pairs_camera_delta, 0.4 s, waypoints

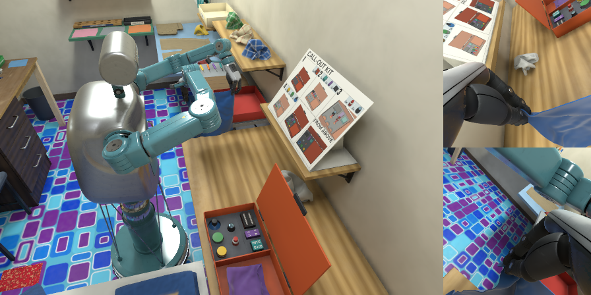R -173 -238 1327, -2 69 73, -30 -70 65, 0, tips 13 40 125, 21 46 124, 4 48 126. L 56 -273 1366, 0 75 67, -61 -53 59, 0, tips 12 -44 125, 22 -49 125, 2 -47 125. Base. Camera 1012, 0 -75 -66

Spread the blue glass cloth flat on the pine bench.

R: position x=+0 y=+0 z=+0 rotation rx=+0.0 ry=+0.0 rz=-0.1 thumb thumb_x=+6 thumb_y=+30 thumb_z=-14 index index_x=-2 index_y=-17 index_z=-9 middle middle_x=+1 middle_y=-10 middle_z=-6 | L: thumb thumb_x=+7 thumb_y=-31 thumb_z=-15 index index_x=-4 index_y=+21 index_z=-10 middle middle_x=+3 middle_y=+10 middle_z=-5 | base forward=+0 left=+0 turn_left=+0.0
